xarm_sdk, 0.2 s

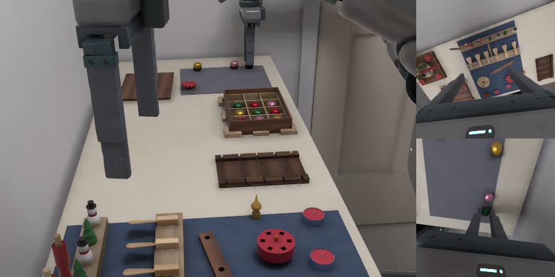R 499 -576 29, 0 0 -100, 18 -98 0, 24. L 583 431 303, 0 0 -100, 0 -100 0, 128. Base. Camera 438 910 563, 11 -87 -48, -99 -12 -3
right.set_servo_cartesian([499.0, -575.6, 29.5, -180.0, 0.1, 10.2])
right.set_gripper_position(159)
left.set_servo_cartesian([582.8, 430.6, 303.1, 180.0, 0.1, 0.0])
left.set_gripper_position(850)
base.move(0.0, 0.0, 0.0)

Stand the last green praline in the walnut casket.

right.set_servo_cartesian([499.0, -574.2, 48.1, -180.0, 0.0, 10.2])
right.set_gripper_position(156)
left.set_servo_cartesian([582.8, 430.5, 303.2, 179.9, 0.1, 0.0])
